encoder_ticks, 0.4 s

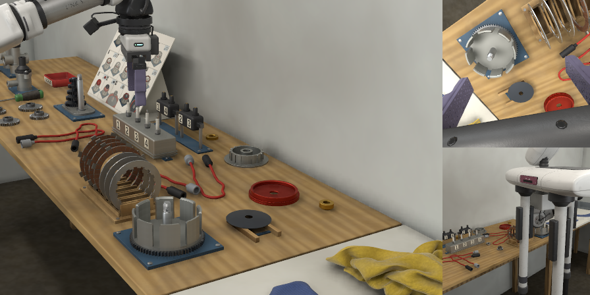R joints 94 109 -66 108 116 -106 21, 578 -243 302, 0 0 -100, 0 100 0, 110. Torso joints 653. Base. Camera 417 -1577 648, 23 92 -33, 97 -24 1
3120,3284,1298,3275,3368,846,2291,110,653,0,0,2048

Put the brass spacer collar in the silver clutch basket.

3120,3284,1298,3274,3368,846,2290,110,653,8,12,2044
